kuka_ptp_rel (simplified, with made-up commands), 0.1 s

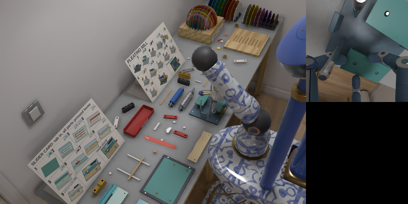R joints -9 41 -55 135 64 34 -8, 306 -216 61, 1 -5 -100, 1 -100 5, 49, tips 0 -31 135, 30 15 138, -30 15 137. Torso joints 579. Base. Camera -65 815 1290, 42 -54 -73, -84 -53 -9

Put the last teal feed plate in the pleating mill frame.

GRIP(49.7)
SET_thumb({thumb_x 0.0, thumb_y -0.9, thumb_z 1.1})
SET_index({index_x 1.1, index_y 0.5, index_z 1.3})
SET_middle({middle_x -1.0, middle_y 0.5, middle_z 1.3})
